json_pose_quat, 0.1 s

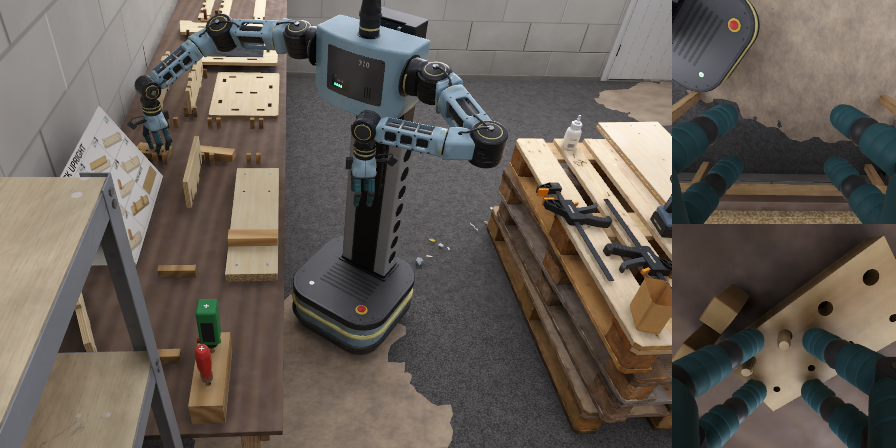R 391 -610 37, 0 0 -100, -20 -98 0, 22, tips 19 -19 131, 19 19 131, -19 19 131, -19 -19 131. L 330 180 160, -1 1 -100, 78 63 0, 54, tips 19 35 131, 19 -35 131, -19 -35 131, -19 35 131. Base. Camera 1425 795 1105, -65 -41 -65, -57 82 5
{"right": {"position": [0.391, -0.610, 0.037], "rotation": [0.002, -0.995, 0.102, 0.000], "gripper": 0.022, "thumb": [0.019, -0.019, 0.131], "index": [0.019, 0.019, 0.131], "middle": [-0.019, 0.019, 0.131], "ring": [-0.019, -0.019, 0.131]}, "left": {"position": [0.330, 0.180, 0.160], "rotation": [0.007, -0.432, -0.902, -0.004], "gripper": 0.054, "thumb": [0.019, 0.035, 0.131], "index": [0.019, -0.035, 0.131], "middle": [-0.019, -0.035, 0.131], "ring": [-0.019, 0.035, 0.131]}, "base": [0.000, 0.000, 0.000]}

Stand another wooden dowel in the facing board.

{"right": {"position": [0.391, -0.610, 0.036], "gripper": 0.012, "thumb": [0.019, -0.014, 0.131], "index": [0.019, 0.014, 0.131], "middle": [-0.019, 0.015, 0.131], "ring": [-0.019, -0.016, 0.131]}, "left": {"rotation": [0.006, -0.432, -0.902, -0.004], "gripper": 0.055}}
